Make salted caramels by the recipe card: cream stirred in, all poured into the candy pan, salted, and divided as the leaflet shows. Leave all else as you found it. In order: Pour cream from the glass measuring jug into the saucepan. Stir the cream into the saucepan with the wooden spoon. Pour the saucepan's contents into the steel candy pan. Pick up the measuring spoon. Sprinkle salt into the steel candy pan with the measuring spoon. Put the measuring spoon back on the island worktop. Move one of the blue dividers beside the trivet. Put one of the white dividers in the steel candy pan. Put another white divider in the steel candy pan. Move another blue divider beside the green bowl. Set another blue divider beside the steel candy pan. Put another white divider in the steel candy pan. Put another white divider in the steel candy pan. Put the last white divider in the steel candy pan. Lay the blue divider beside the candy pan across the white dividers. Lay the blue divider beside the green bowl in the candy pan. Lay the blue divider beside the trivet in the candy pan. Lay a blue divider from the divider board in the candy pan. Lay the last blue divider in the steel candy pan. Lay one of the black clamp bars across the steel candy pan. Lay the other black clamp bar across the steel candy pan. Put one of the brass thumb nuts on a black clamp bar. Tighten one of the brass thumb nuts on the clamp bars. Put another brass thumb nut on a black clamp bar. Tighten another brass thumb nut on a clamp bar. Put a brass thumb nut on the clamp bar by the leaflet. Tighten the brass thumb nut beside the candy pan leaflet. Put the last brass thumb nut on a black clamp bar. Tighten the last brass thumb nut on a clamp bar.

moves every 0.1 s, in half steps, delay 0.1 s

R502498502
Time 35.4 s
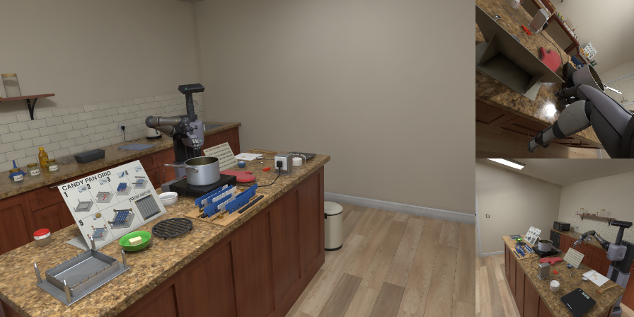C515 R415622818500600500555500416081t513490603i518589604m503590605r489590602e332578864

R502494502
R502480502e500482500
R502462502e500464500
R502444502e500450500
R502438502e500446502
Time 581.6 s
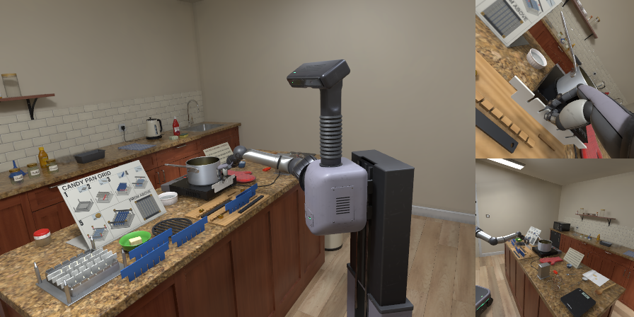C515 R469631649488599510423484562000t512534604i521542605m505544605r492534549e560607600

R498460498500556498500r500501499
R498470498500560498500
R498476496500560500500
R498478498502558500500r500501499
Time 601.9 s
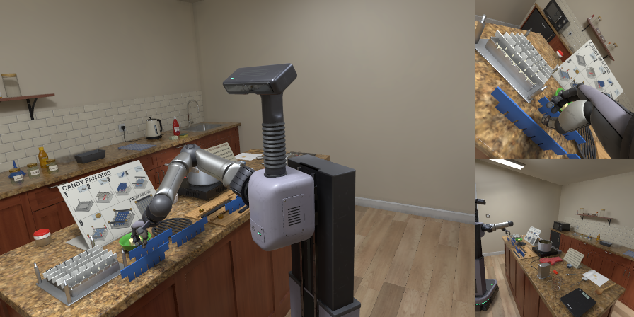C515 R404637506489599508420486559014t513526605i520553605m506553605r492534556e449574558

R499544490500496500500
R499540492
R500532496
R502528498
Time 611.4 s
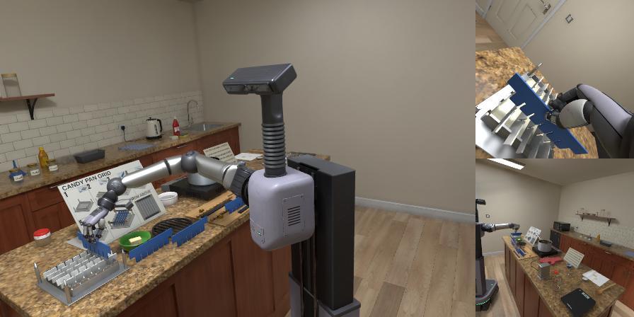C515 R362634512489599491439486422000t512535604i519544605m504545605r492536547e449581559

R504508498500502502500
R504510498
R504510498502500502500
R504510498
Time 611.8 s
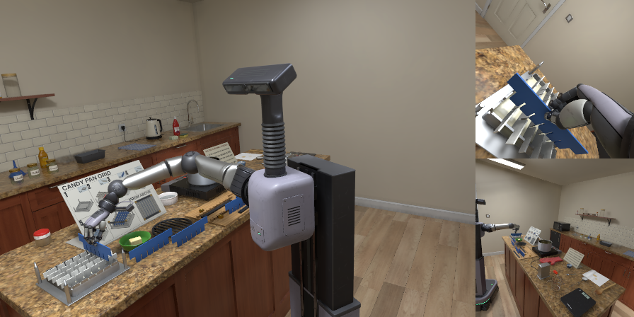C515 R362636513488599491439485422000t512535604i519544605m504545605r492536547e449582560

R502510496502500502500
R502510496502500502500
R502510496502500502500
R504510498502500502500t505529484
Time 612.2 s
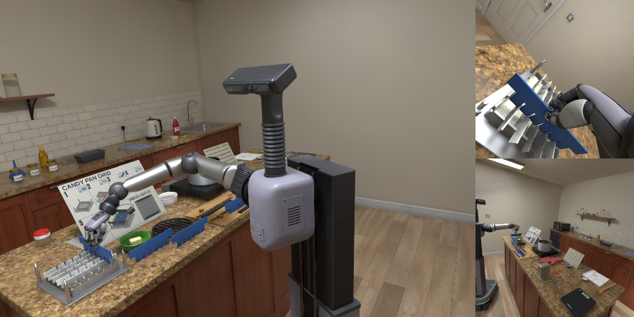C515 R363638512487599492439486422000t512535604i519544605m504545605r492536547e449582560

R504510498
R504510498502500502500
R502510498
R502510498
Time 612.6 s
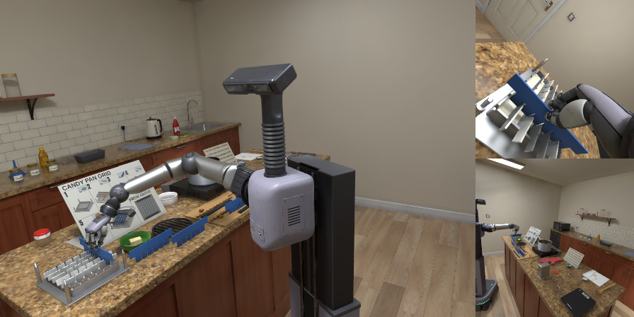C515 R363641512486599492439486422000t512535604i519544605m504545605r492536547e449583560

R502508498
R502508498
R502508500498500500500
R500508500498500498500
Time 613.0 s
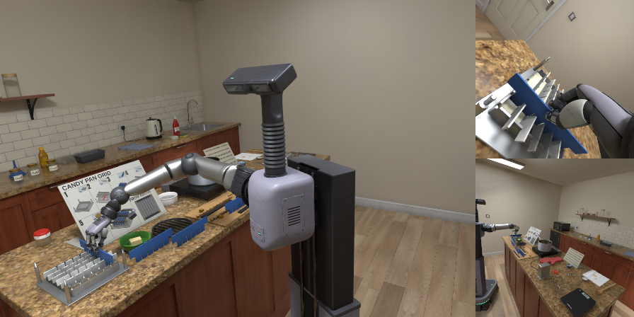C515 R363643512486599493439486422000t512535604i519544605m504545605r492536547e448583559

R498510502496500496500
R496510502
R498512502498500496500
R500498500500500500500
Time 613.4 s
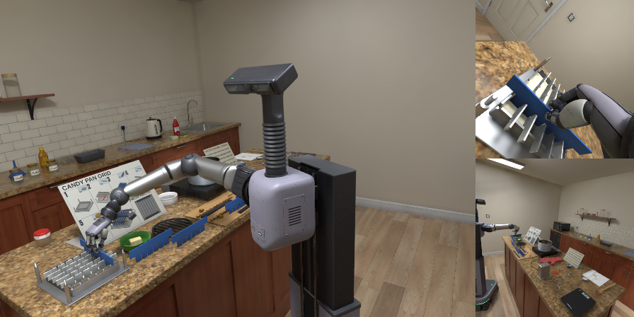C515 R363643512487599491439485422000t512535604i519544605m504544604r492536547e448584559

R498498502
hold
hold
hold
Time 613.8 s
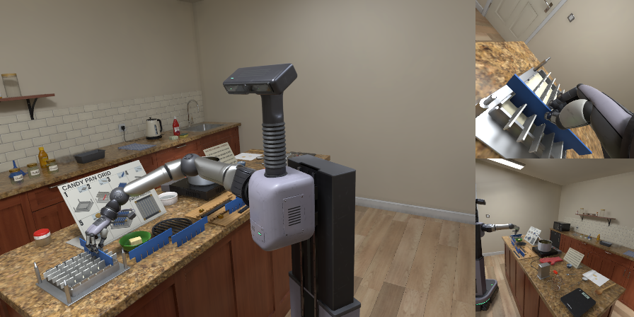C515 R363643512487599491439485422000t512535604i519544605m504544604r492536547e448584559

hold
hold
hold
hold
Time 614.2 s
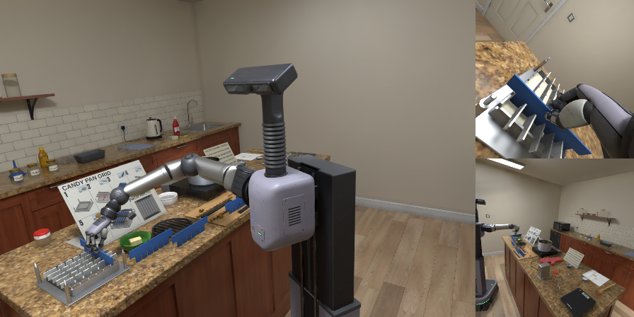C515 R363643512487599491439485422000t512535604i519544605m504544604r492536547e448584559

hold
Rt504529484m500486492
R500498502500500498500
R500488502
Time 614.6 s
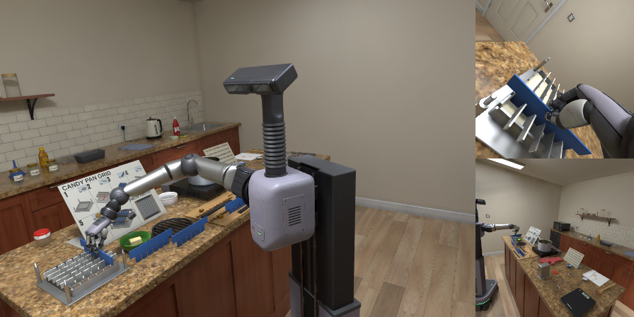C515 R363643512487599491439485422000t512535604i519544605m504544604r492536547e448584559

R500482500
R500480498
R502482498
hold
